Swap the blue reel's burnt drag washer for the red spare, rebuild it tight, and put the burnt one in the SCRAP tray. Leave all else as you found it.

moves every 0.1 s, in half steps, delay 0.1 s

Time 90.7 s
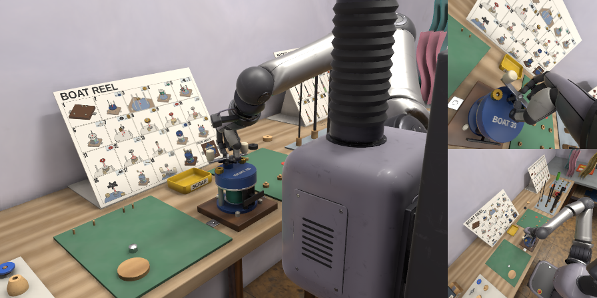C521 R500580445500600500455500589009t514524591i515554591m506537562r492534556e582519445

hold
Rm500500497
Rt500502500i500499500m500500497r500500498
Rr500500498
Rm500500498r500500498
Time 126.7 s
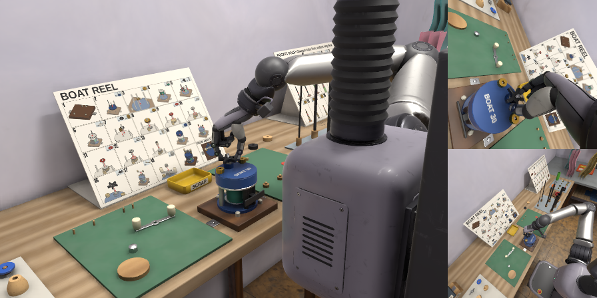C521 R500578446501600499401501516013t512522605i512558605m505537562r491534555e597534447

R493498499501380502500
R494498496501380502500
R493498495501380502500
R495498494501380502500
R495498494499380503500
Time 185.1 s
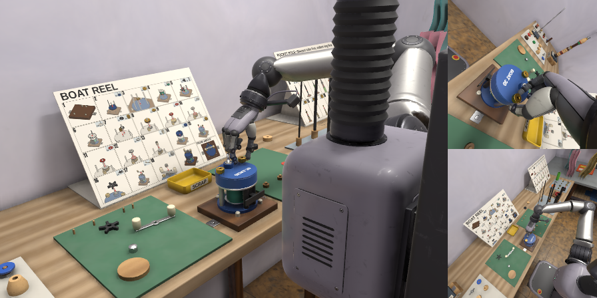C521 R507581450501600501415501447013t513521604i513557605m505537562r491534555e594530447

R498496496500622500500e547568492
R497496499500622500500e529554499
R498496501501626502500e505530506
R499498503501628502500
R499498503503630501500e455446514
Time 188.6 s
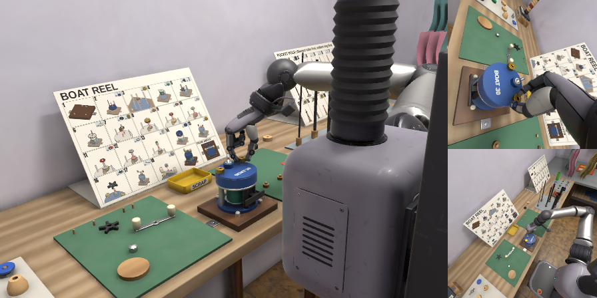C521 R507581450501600500401501489006t513526604i513552605m505538553r491536548e603544446

R496498497498370501500
R496498497498370501500
R496498496498370501500
R497498495499370503500
R497498495499370503500
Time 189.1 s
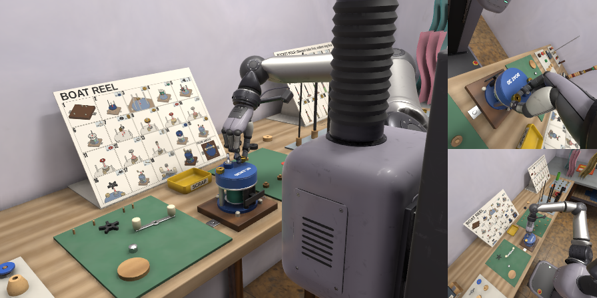C521 R507580450501600500453501412006t513526604i514552605m505538553r491536547e588537452

R498498496498370501500e398484516
R500498496500370500500
R500500496500372500500
R500500496500372500500e420476493
R501500497500372500500e430458481
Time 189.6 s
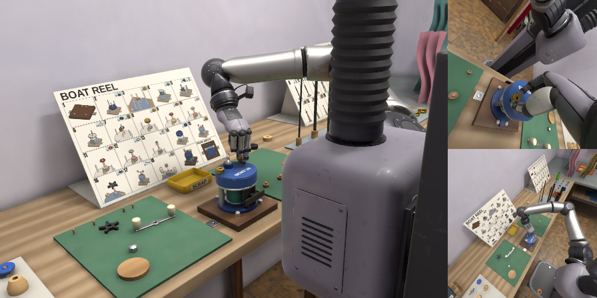C521 R507580449500600499546500411006t514526604i514551605m505538553r491536547e567533455

R501498497502372499500e444446472
R501498497502402499500
R501498497502442499500
hold
hold
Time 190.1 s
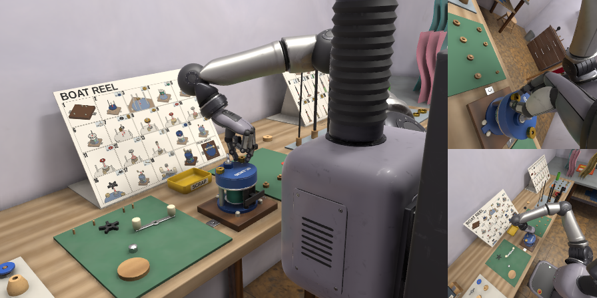C521 R507580449501600499593499464006t514526604i514552605m505538553r491536547e555525451

hold
Rt498509498
Rt499504499i500496499
Rt500499500i500501500
Rt500498500i500502500
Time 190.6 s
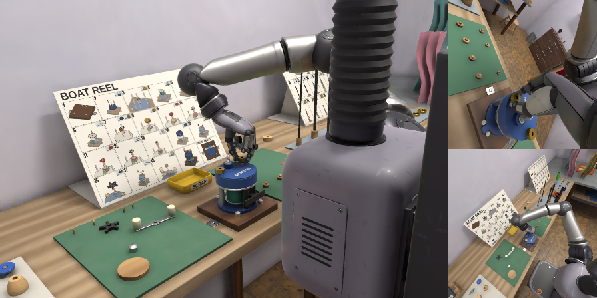C521 R507580449500600499594499465008t514525604i513553605m505538553r491536547e555525451

Rt500497500i500503500
Rt500497500i500503500
hold
Rt500499500i500502500m500499504r500499503
R499498498500502500500t499499500i499502500m500498506r500498505
R499498498502532499500m500499506r500498506
R499500498502574499500m500500505r500499505
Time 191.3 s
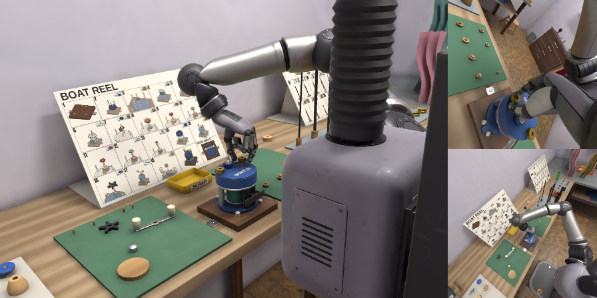C521 R507580449500600499593499464012t514522604i513557605m505537557r491535551e556525451

R499500498502608499500t499499500m500500504
R498498501500622500500m500500502r500500502
R498498501500626500500m500500502
R497498499500628500500
R499498498500628500500
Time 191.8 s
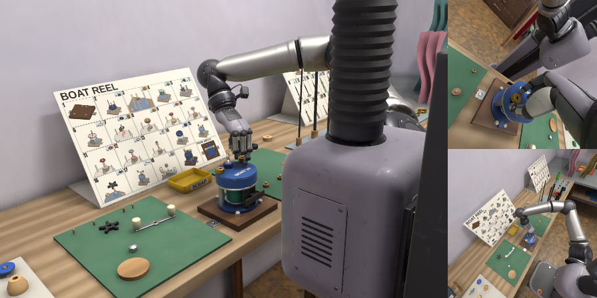C521 R507581449500600500538500407013t513521604i513558605m505536562r491534555e563526452

R499498498500628500500
R500498500500628500500
R500498500500628500500
R499498498500628500500
R499498498498628501500e596532469
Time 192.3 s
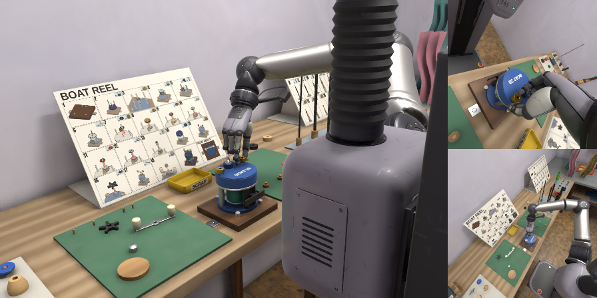C521 R507581450501600501445501417014t513521604i513558605m505536562r491534555e584528449

R498498496498626501500e593558476
R499498498500624500500e575572485
R497498499501622502500e554572491
R497496499501622502500e530556496
R497496499501624502500e509534504
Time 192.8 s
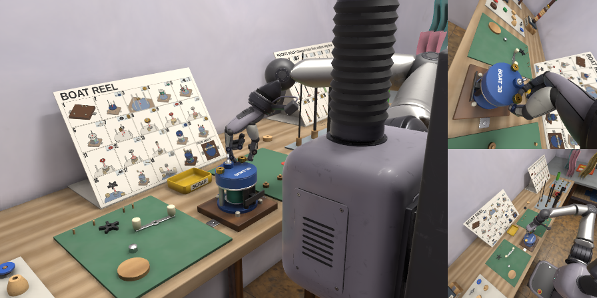C521 R507581450501600500400501495014t513521604i513558605m505536562r491534555e602538445

R498498501501628502500e483498511
R499498503501630502500
R498498501503630501500
R500496500503630501500
R499498498503630501500e387390499
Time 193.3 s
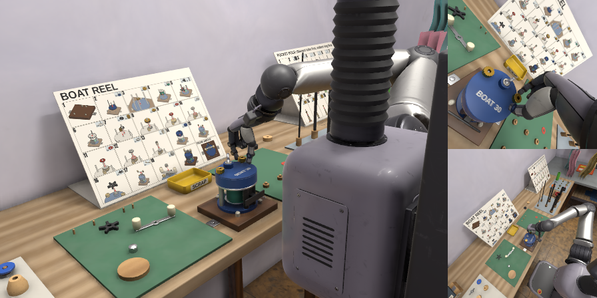C521 R507581450501600499439501579014t513521604i513558605m505536562r491534555e598535446

R499498498503608501500
R499498498503564501500
R499498498
R499498498500508500500
R499498498
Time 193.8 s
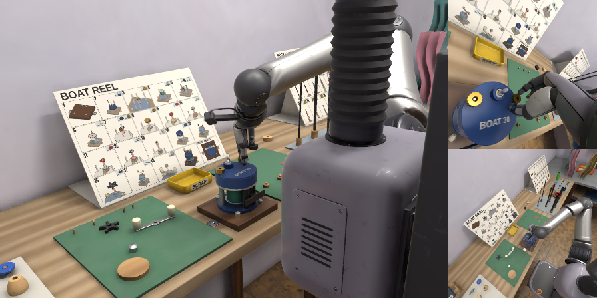C521 R508580450500600500491500600014t513521604i513558605m505536562r491534555e581519446

hold
hold
Rt500504500i500495500
R499500498
Rt500504500i501494500
R499500498500492500500t500504500i501494500
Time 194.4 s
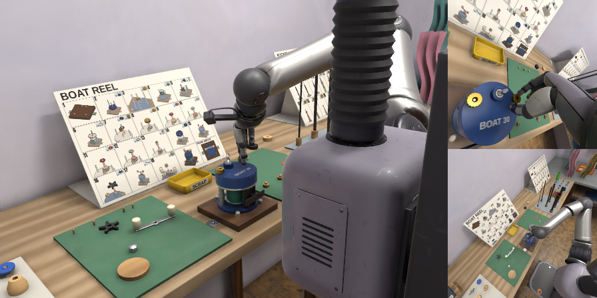C521 R508580450500600500492500600010t513523604i513555606m505536562r491534555e581519446

R497500499498456501500i500499500
R497500499498414501500t500499500i500498499
R499500498500386500500t500504499i501493498m500500499e606604507
R500498500501374502500t500508498i501489497m500500497r500500498
R497498499501372502500t501511497i502487496
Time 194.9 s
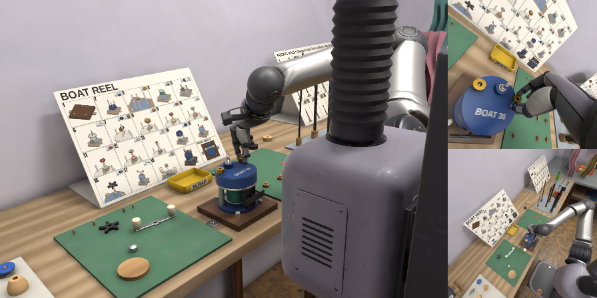C521 R507581450501600499454501589007t513525604i513553606m505537562r491534555e592528447

R496498500501372502500t500510497m500500497r500500497
R496498497501372502500t500511497i502487496m500500497
R497498499501370502500r500500498
R497498499501370502500i502488496m500500497r500500498
R497498499502370504500r500500498
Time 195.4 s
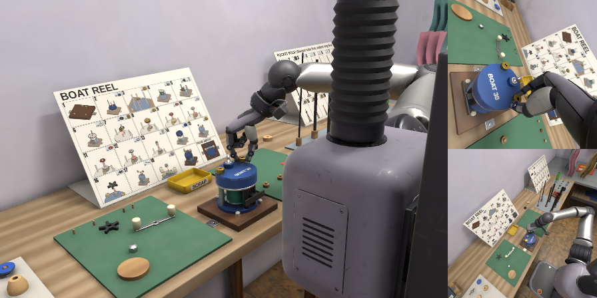C521 R507581450502600499401502512005t513526604i513551606m505537558r491534552e603545446

R496498497499370503500
R496498497499370503500m500500498r500501498
R496498497499370503500e412466533
R498498496499370503500
R498500496498370501500m500500498r500501498
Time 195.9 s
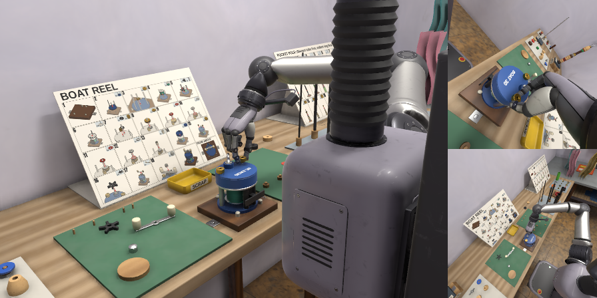C521 R507580450501600500434501425005t514526604i513551606m505537555r491535549e591537451

R498500496500370500500
R498500496500370500500
R500498496500370500500
R500498496500372500500
R500498496502372499500e422468488
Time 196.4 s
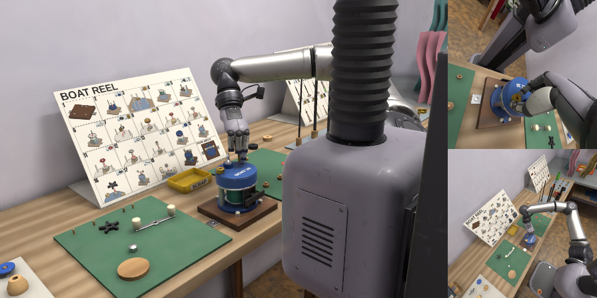C521 R507581449500600499525500403005t514526604i513551606m505537553r491536547e569533455

R501498497502372499500e435462481
R501498497502378499500t498511496m500501499e451458478
R502498499502412499500
hold
hold
